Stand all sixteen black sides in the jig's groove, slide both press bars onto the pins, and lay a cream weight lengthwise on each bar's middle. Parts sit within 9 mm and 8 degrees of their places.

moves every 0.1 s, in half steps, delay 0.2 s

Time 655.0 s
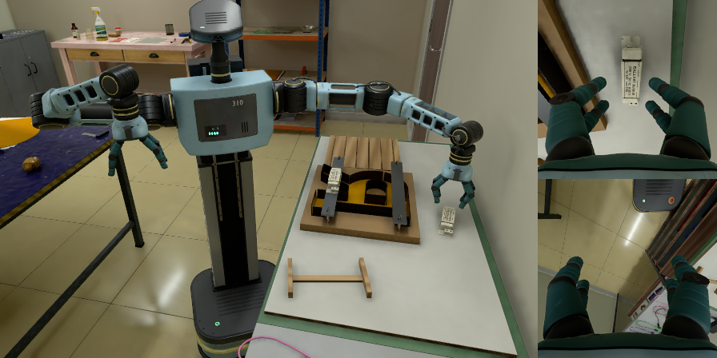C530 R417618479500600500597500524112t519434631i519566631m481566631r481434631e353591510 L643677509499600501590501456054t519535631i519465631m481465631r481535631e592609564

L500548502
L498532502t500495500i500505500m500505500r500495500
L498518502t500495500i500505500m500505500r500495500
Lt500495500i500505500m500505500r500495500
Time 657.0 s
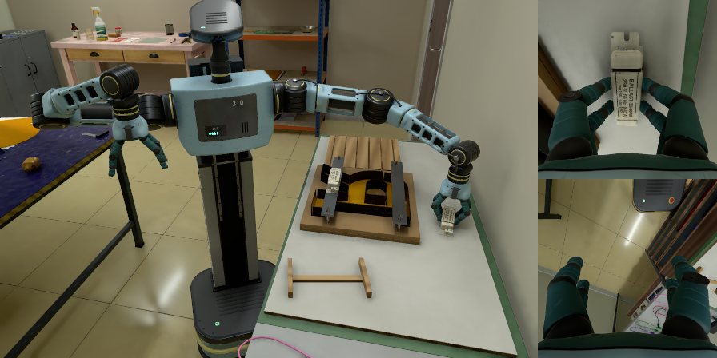C530 R418618479500600500597500524112t519434631i519566631m481566631r481434631e353591510 L644686508500600500590500456030t519522630i519476631m481476631r481523630e591612562

L496402504
L490394506500498500500
L481398515500496500500
L459416532500492500500
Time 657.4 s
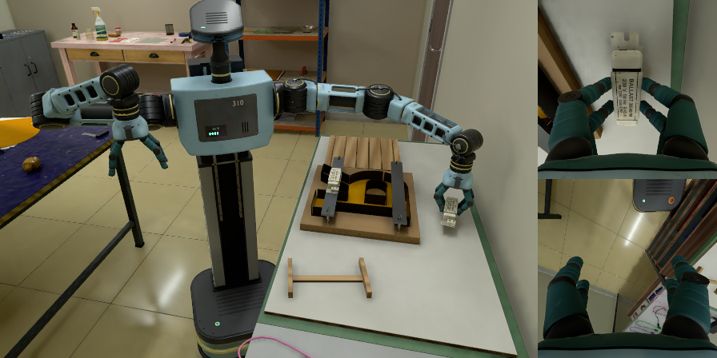C530 R418618479500600500597500524112t519434631i519566631m481566631r481434631e353591510 L644674508500600500590500456030t519522630i519476631m481476631r481523630e592608565

L436436551500488500500
L415458566500486500500
L405476574500484502500
L400488578500484502500
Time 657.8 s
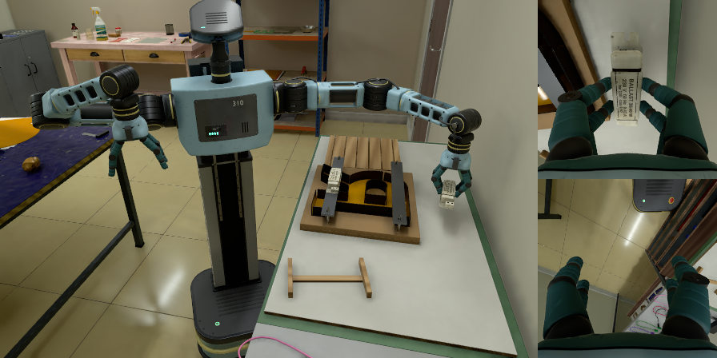C530 R418618479500600500597500524112t519434631i519566631m481566631r481434631e353591510 L637662513501600500592499460030t519522630i519476631m481476631r481523630e592607579

L401494576500484502500e473518603
L403500574502484502500e468520599
L409506570502484502500e468520585
L425514557500488502500
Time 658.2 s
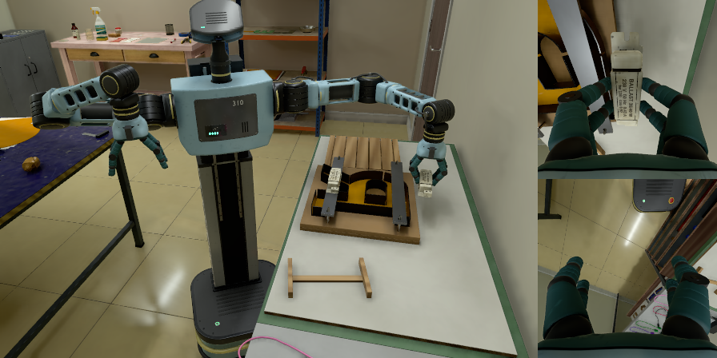C530 R417618479500600500597500524112t519434631i519566631m481566631r481434631e353591510 L622660525501600500595499468030t519522630i519476631m481476631r481523630e589609597

L444522542500490502500
L465528524
L481530511
L492524506
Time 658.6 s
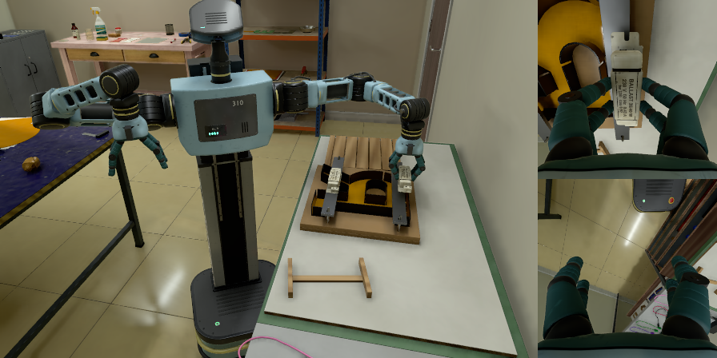C530 R417618479500600500597500524112t519434631i519566631m481566631r481434631e353591510 L611663533501600500597499475030t519522630i519476631m481476631r481522630e585611606

L496514504500500502500
hold
hold
hold
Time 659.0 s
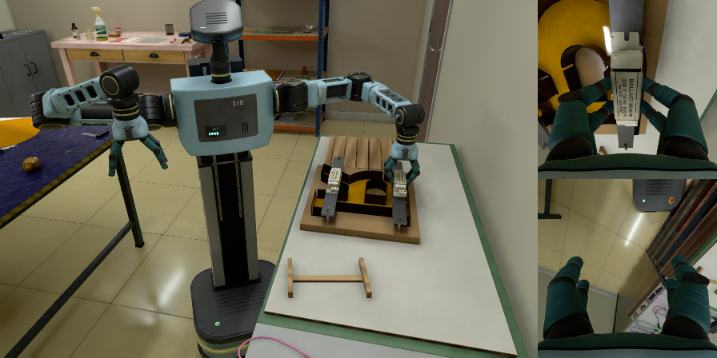C530 R418618479500600500597500524112t519434631i519566631m481566631r481434631e353591510 L610668534500600500597500476030t519522630i519476631m481476631r481523630e584611607

hold
L496496500
L496500500
L496502498500502500500
L498502498
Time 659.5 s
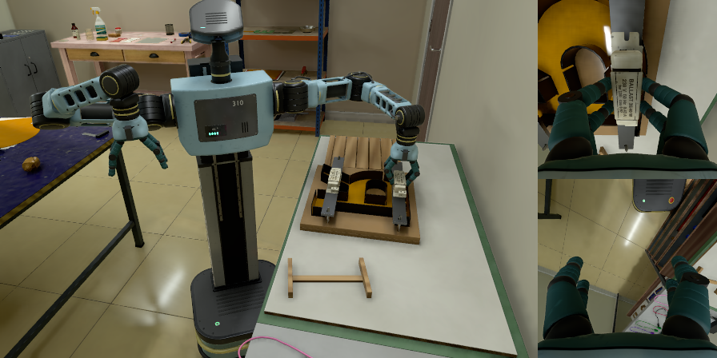C530 R418618479500600500597500524112t519434631i519566631m481566631r481434631e353591510 L610668534500600500597500476030t519522630i519476631m481476631r481523630e584611607

L498504498
L498506500
L496506502
L496502502
